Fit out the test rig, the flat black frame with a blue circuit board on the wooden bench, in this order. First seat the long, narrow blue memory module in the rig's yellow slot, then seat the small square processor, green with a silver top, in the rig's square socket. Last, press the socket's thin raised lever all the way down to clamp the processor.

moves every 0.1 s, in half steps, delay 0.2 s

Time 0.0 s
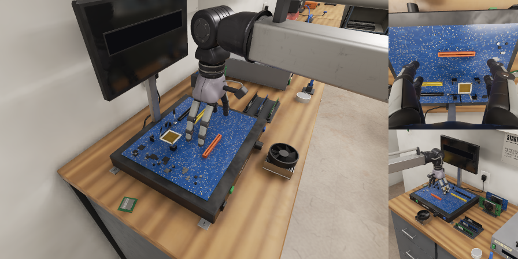C540 R509588360500600500446500416126t518426647i518574647m482574647r482426647e526526343

hold
R500500500505500504500t500506500i500494500m500494500r500506500
R502500499509500511500t500512500i500489500m500489500r500511500
R508496502516504518500t500511500i500489500m500489500r500511500
R514490508526508526500t500509499i500490499m500490499r500510499
R526480519534516535500t500506500i500489500m500489500r500511500
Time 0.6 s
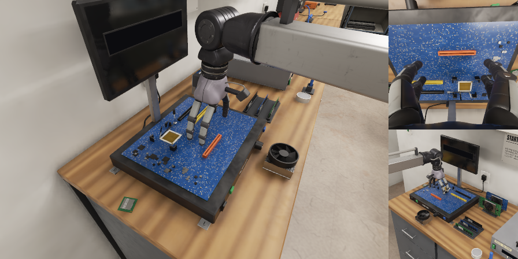C540 R509588361493600507445502416111t518437647i518563647m482563647r482437647e531526339

R538468530536526541500t500505500i500489500m500489500r500511500
R552458545533534545500t500505500i500488500m500488500r500512500
R560454554525540543500t500507500i500489500m500489500r500511500
R573456567516548544500t500508500i500489500m500489500r500511500
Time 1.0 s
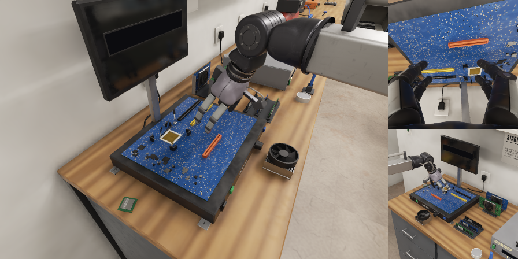C540 R516581368470589534431504428090t518444647i518551647m482551647r482449647e551526329

R579464576507552541500t500508500i500488500m500488500r500512500
R583476582496554535500t500508500i500488500m500488500r500512500
R587488589489556531500t500509500i500488500m500488500r500512500
R588500591482556528500t500509500i500488500m500488500r500512500
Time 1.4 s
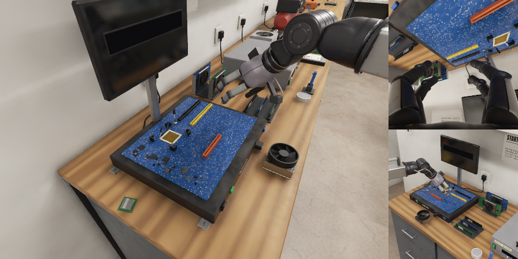C540 R533573384462576552410483459067t518454647i518537647m482537647r482463647e571526332

R586508587477554524500t500511500i500488500m500488500r500512500
R580518582473552517500t500512500i500494500m500494500r500506500
R572528575467548511500t500512500i500494500m500494500r500506500
R558534565464540504500t500512500i500496500m500496500
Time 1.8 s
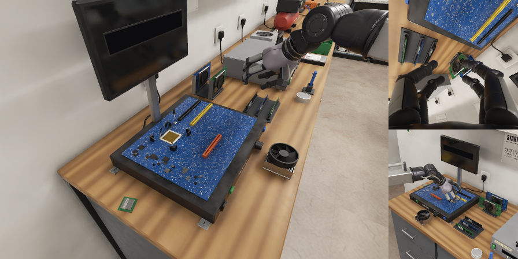C540 R552575403470579553407463502041t518467647i518524647m482524647r482476647e583526349

R548536553463534497500t500503499i500493498m500493498r500507498
R535532540465526494500t500512496i500480493m500480493r500520493
R528526532469520492500t500502500i500499500m500499500r500501500
R523524528467518490500t500508498i500492497m500492497r500508497
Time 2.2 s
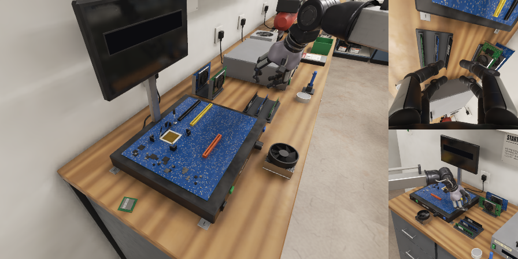C540 R563582415481591537412468535021t518478646i518515645m482515645r482485645e585526369

R518520522468516487500t500498502i500510503m500510503r500490503
R512516519468512487500
R509512514467508485500
R505508511471504488500
